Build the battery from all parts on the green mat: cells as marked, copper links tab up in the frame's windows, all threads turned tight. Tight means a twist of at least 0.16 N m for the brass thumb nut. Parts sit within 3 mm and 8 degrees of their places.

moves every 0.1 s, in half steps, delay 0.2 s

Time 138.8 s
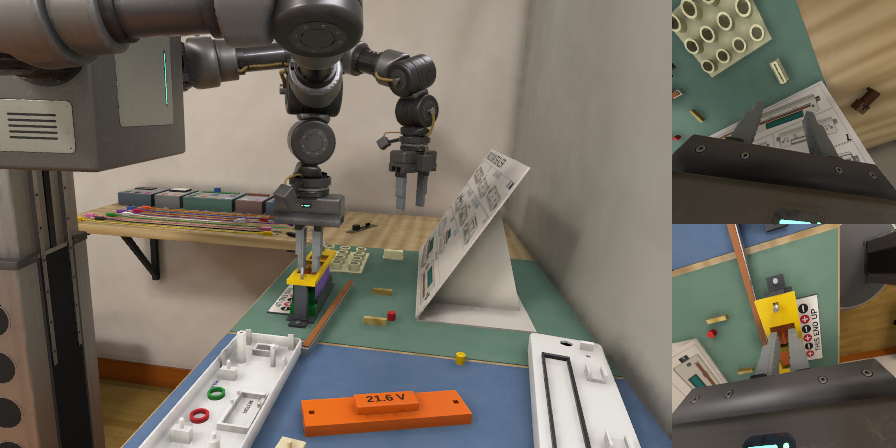C514 R494570442500600501402500518013e498473388 L548556520500600500578500563055e499467550

R511460474500480500500e491458476
R524460439498456500500
R536470406498432500525
R544484386500416500500
R547496380500412500500
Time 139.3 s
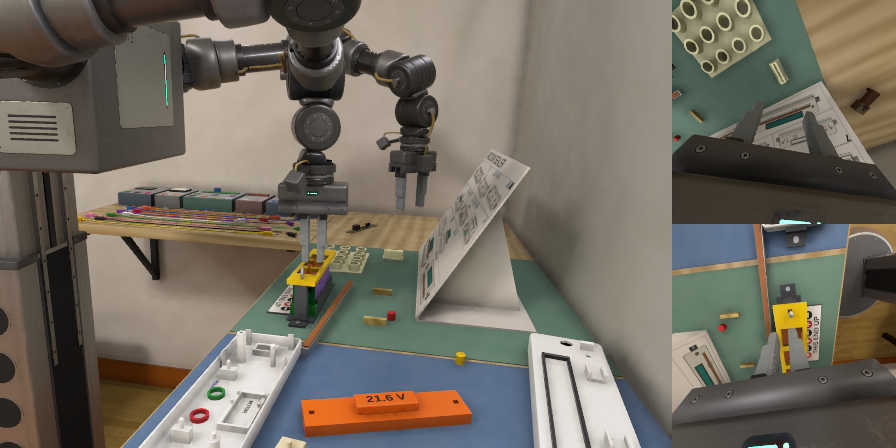C514 R497563433500600500400500493013e495465379 L548556520500600500578500563055e499467550

R549500378500408500500e466482401
R549500380500408500500
R549500382500408500500
R547500380498408500500
R549500380498408500500
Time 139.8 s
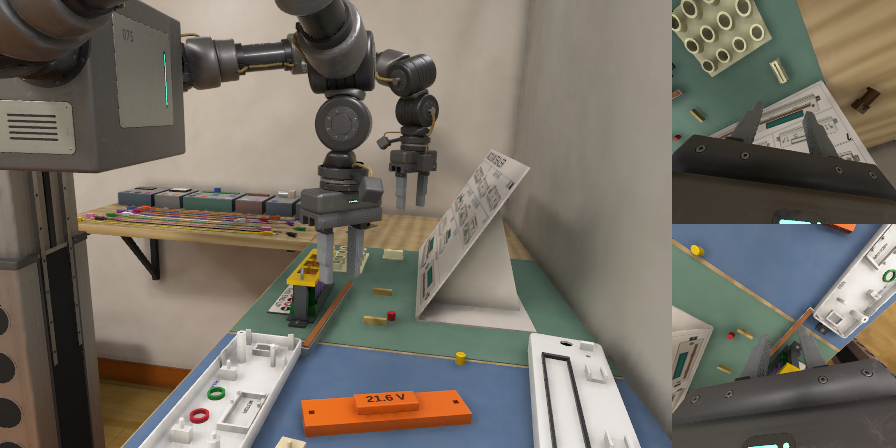C514 R508562407500600500425500434038e489462360 L548556520500600500578500563055e499467550

R547506380500408498500e466506439
R547516382500408500500e470524441
R544534392500418498500e478540453
R536558410500432500500e491558470
R524570437498452500500e495562478
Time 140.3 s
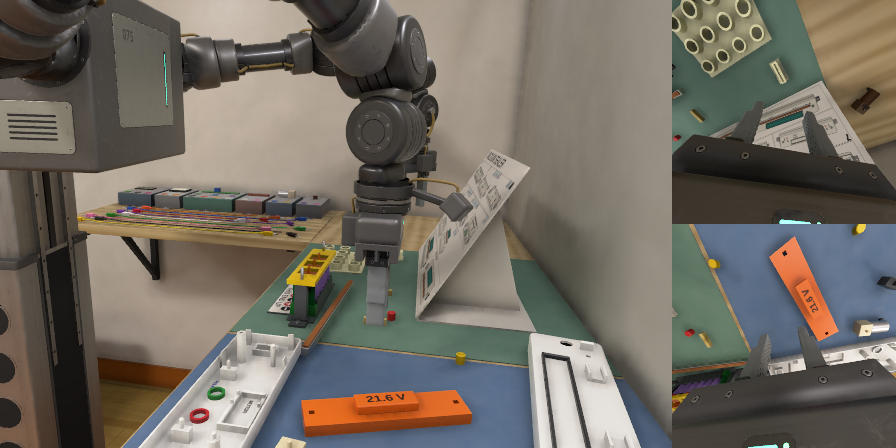C514 R520565377500600500495500400038e480465342 L548556520500600500578500563055e499466550

R513562467498472500500
R506540490
R502520500
R498506502500500498500
hold
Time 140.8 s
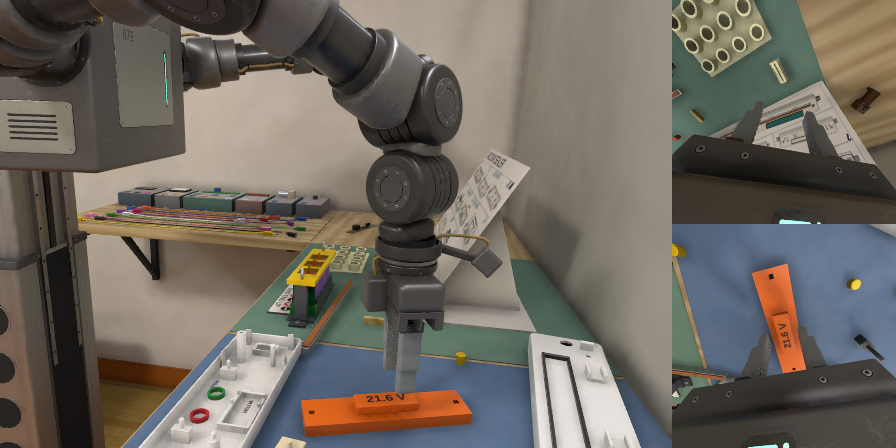C514 R524577369499600500518500402038e480475340 L548556520500600500578500563055e499467550

hold
R500510500
R500522500
R498532502500502500500
R500534502
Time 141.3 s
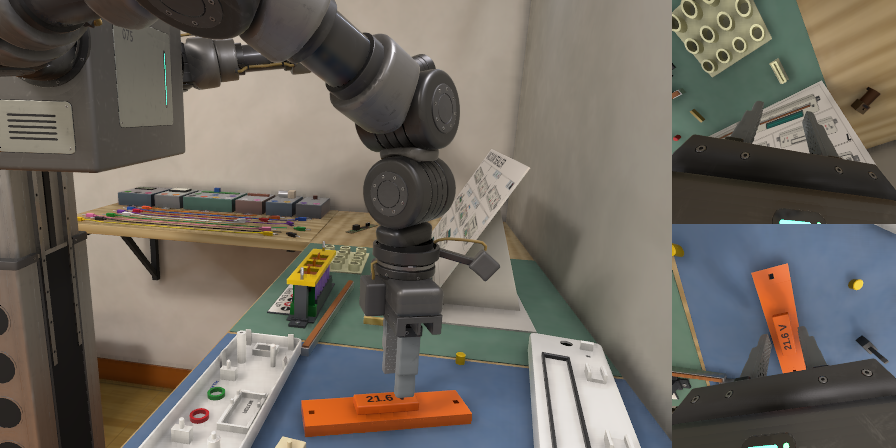C514 R523578369500600500518500402038e480475340 L548556520500600500578500563055e499467550

R500526502
R500516500500500500481
R500508500
hold
hold
